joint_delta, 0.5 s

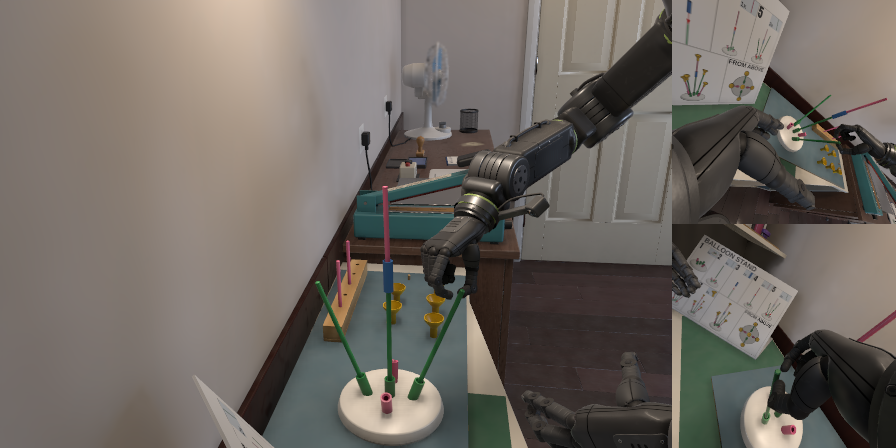R joints -1 52 -29 115 44 -31 18, 441 -183 162, 12 33 -93, 90 36 25, 7, tips 15 24 91, 16 50 92, 6 37 57, -9 35 51, -18 34 46. L joints -9 10 -4 106 71 -66 36, 397 50 191, -22 -96 -15, -88 13 45, 81, tips 13 10 103, 18 -89 104, 3 -90 105, -11 -90 102, -24 -88 86. Torso joints 890. Base. Camera 678 455 533, -12 -93 -36, -99 15 -5

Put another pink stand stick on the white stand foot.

R495520516527508487514506t499498500i498507500m499500504r500500503l500500502 B500500500
